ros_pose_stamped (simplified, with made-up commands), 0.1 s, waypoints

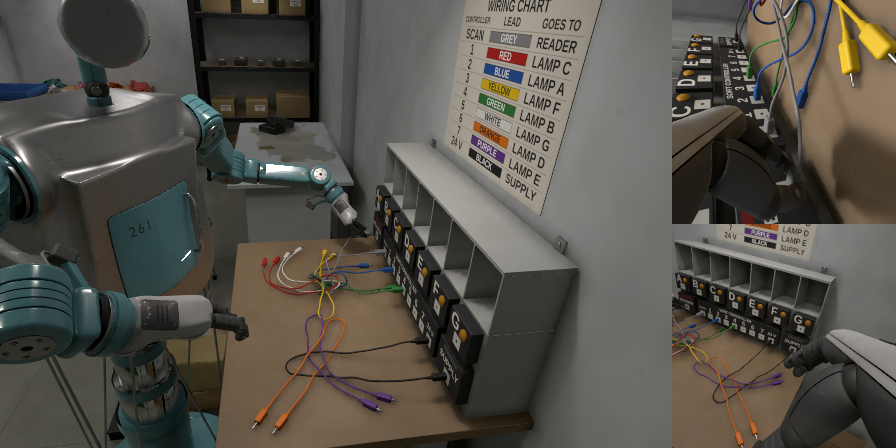R 362 -199 295, -24 46 -85, 82 57 8, 96, tips 15 -12 123, 21 106 124, 4 106 125. L 366 594 63, 53 41 -74, -61 80 1, 5, tips 15 -33 124, 17 -60 126, 7 -45 63. Base. Camera 683 -537 692, -30 84 -46, 93 36 3
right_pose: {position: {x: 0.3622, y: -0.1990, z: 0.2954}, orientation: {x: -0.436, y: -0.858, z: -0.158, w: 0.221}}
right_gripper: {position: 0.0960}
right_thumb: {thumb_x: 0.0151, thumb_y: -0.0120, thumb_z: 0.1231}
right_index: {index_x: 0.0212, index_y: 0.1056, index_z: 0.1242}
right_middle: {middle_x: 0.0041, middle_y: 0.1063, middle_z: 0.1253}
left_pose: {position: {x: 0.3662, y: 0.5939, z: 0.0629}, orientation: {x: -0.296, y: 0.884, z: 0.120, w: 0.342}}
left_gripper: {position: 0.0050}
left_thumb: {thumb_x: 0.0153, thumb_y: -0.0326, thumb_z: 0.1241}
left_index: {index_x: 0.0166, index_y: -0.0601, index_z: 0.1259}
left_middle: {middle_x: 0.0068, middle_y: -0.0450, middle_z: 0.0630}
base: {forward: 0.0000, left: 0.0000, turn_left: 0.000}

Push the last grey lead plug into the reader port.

right_pose: {position: {x: 0.3628, y: -0.1992, z: 0.2962}, orientation: {x: -0.442, y: -0.856, z: -0.157, w: 0.217}}
right_thumb: {thumb_x: 0.0150, thumb_y: -0.0120, thumb_z: 0.1231}
left_pose: {position: {x: 0.3723, y: 0.5901, z: 0.0611}, orientation: {x: -0.242, y: 0.902, z: 0.094, w: 0.346}}
left_gripper: {position: 0.0000}
left_thumb: {thumb_x: 0.0153, thumb_y: -0.0396, thumb_z: 0.1221}
left_index: {index_x: 0.0175, index_y: -0.0512, index_z: 0.1229}
left_middle: {middle_x: 0.0068, middle_y: -0.0450, middle_z: 0.0629}
base: {forward: 0.0001, left: 0.0000, turn_left: 0.000}
